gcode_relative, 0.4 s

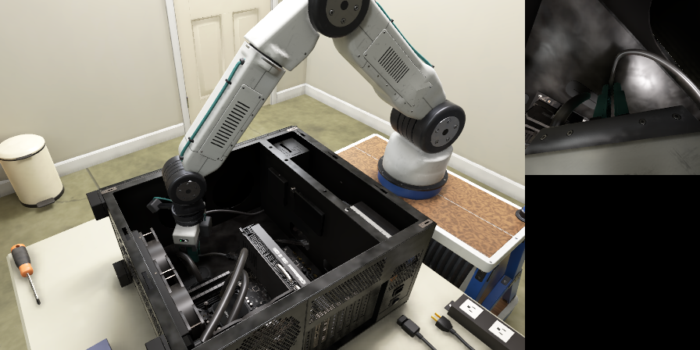R 826 -188 44, 2 -1 -100, -65 -76 -1, 7. Camera 1045 389 721, -47 -65 -60, -80 59 -1

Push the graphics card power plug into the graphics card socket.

G91 G1 X1.1 Y-4.9 Z0.1 A-1.4 B-1.0 C0.4 S22.2
